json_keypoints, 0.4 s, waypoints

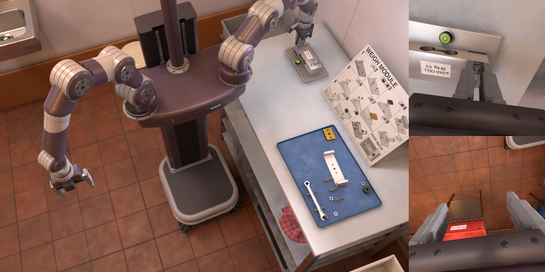R 237 -498 244, 0 0 -100, 0 100 0, 94. L -172 637 87, 0 -1 -100, -100 5 -1, 14. Base. Camera 909 -224 1496, -48 15 -87, 37 93 -4
{"right": {"points": [237.1, -498.1, 363.9, 237.1, -555.1, 243.8, 237.1, -441.1, 243.9]}, "left": {"points": [-172.7, 638.2, 207.1, -189.4, 637.9, 87.0, -154.9, 636.2, 87.2]}, "base": [0.0, 0.0, 0.000]}

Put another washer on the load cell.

{"right": {"points": [237.2, -498.0, 364.0, 237.1, -554.9, 243.9, 237.1, -440.9, 244.0]}, "left": {"points": [-172.7, 638.1, 200.7, -188.4, 637.8, 80.7, -155.9, 636.1, 80.8]}}
